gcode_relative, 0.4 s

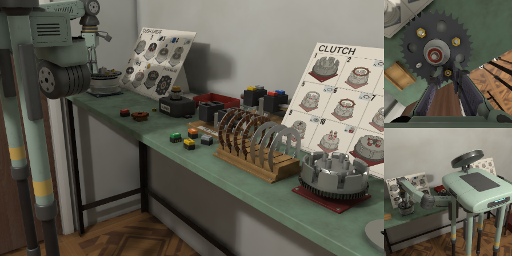R 485 444 109, 0 0 -100, -55 -84 0, 20. Base. Camera -90 -1032 356, 57 76 -31, 81 -59 1

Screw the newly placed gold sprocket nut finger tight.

G91 G1 X-3.5 Y-1.3 Z0.2 A0.3 B-0.3 C50.5 S19.9
